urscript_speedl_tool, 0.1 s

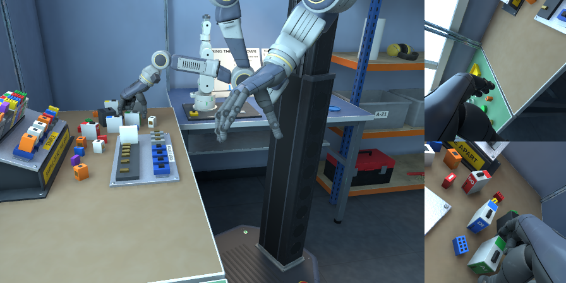R -288 402 1133, -3 100 7, -98 -1 -20, 44, tips 15 6 125, 15 87 125, 6 44 74, -10 40 65, -21 39 59. L 82 241 585, 7 92 -39, 98 0 18, 96, tips 15 12 123, 21 -106 124, 4 -106 125, -13 -107 122, -28 -104 102. Base. Camera 1244, 1 40 91, 100 -3 0

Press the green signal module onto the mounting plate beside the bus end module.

speedl(in_tool([-0.007, 0.002, -0.062, 0.00, 0.00, 0.00]), a=5) # right
rq_move(140) # right
set_thumb([0.000, 0.000, 0.000]) # right
set_index([0.000, 0.000, 0.000]) # right
set_middle([0.000, 0.000, 0.000]) # right
set_ring([0.000, 0.000, 0.000]) # right
set_little([0.000, 0.000, 0.000]) # right
speedl(in_tool([0.000, 0.000, 0.000, 0.00, 0.00, 0.00]), a=5) # left
rq_move(0) # left
set_thumb([0.000, 0.000, 0.000]) # left
set_index([0.000, 0.000, 0.000]) # left
set_middle([0.000, 0.000, 0.000]) # left
set_ring([0.000, 0.000, 0.000]) # left
set_little([0.000, 0.000, 0.000]) # left
set_base([0.000, 0.000, 0.00])
